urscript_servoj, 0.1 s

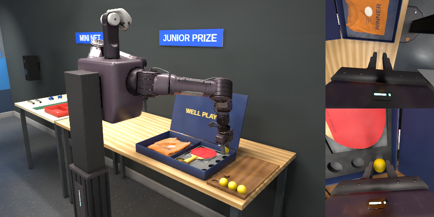R joints 83 48 -112 79 -52 -6 31, 573 -312 867, 22 0 -98, 98 0 22, 35. L joints 125 46 -125 125 -66 16 76, 400 169 1057, 0 -7 -100, -100 -1 0, 16. Torso joints 809. Base. Camera -671 -1018 1500, 69 67 -27, 69 -72 -1
servoj([1.4522, 0.8327, -1.9511, 1.3731, -0.9041, -0.1116, 0.5447]) # right
rq_move(175) # right
servoj([2.1878, 0.7988, -2.1783, 2.1763, -1.1497, 0.2739, 1.3221]) # left
rq_move(218) # left
set_torso([0.809])
set_base([0.000, 0.000, 0.0000])

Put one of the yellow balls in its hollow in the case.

servoj([1.4154, 0.8044, -1.9534, 1.3223, -0.8693, -0.1081, 0.5289]) # right
rq_move(179) # right
